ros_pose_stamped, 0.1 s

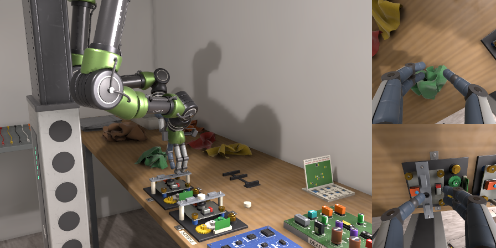R 261 -84 898, 0 -3 -100, 0 -100 3, 34, tips 0 -26 146, 12 25 146, -12 25 146. L 360 172 947, 27 -5 -96, -69 -70 -16, 34, tips 0 26 145, 12 -25 146, -12 -25 147. Base. Camera -282 -1184 1330, 46 86 -22, 88 -47 -2
right_pose: {position: {x: 0.2615, y: -0.0845, z: 0.8978}, orientation: {x: 1.000, y: 0.000, z: 0.000, w: 0.016}}
right_gripper: {position: 0.0340}
right_thumb: {thumb_x: 0.0000, thumb_y: -0.0261, thumb_z: 0.1455}
right_index: {index_x: 0.0115, index_y: 0.0250, index_z: 0.1464}
right_middle: {middle_x: -0.0115, middle_y: 0.0249, middle_z: 0.1465}
left_pose: {position: {x: 0.3600, y: 0.1715, z: 0.9468}, orientation: {x: -0.913, y: 0.385, z: -0.135, w: 0.030}}
left_gripper: {position: 0.0345}
left_thumb: {thumb_x: 0.0000, thumb_y: 0.0263, thumb_z: 0.1453}
left_index: {index_x: 0.0115, index_y: -0.0251, index_z: 0.1465}
left_middle: {middle_x: -0.0115, middle_y: -0.0254, middle_z: 0.1467}
base: {forward: 0.0000, left: 0.0000, turn_left: 0.000}

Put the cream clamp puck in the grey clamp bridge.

right_pose: {position: {x: 0.2869, y: -0.1250, z: 0.9075}, orientation: {x: 1.000, y: 0.009, z: 0.000, w: 0.022}}
right_gripper: {position: 0.0344}
right_thumb: {thumb_x: 0.0000, thumb_y: -0.0265, thumb_z: 0.1455}
right_index: {index_x: 0.0115, index_y: 0.0253, index_z: 0.1464}
right_middle: {middle_x: -0.0115, middle_y: 0.0252, middle_z: 0.1464}
left_pose: {position: {x: 0.3600, y: 0.1714, z: 0.9469}, orientation: {x: -0.913, y: 0.385, z: -0.135, w: 0.030}}
left_gripper: {position: 0.0340}
left_thumb: {thumb_x: 0.0000, thumb_y: 0.0268, thumb_z: 0.1458}
left_index: {index_x: 0.0115, index_y: -0.0249, index_z: 0.1461}
left_middle: {middle_x: -0.0115, middle_y: -0.0254, middle_z: 0.1466}
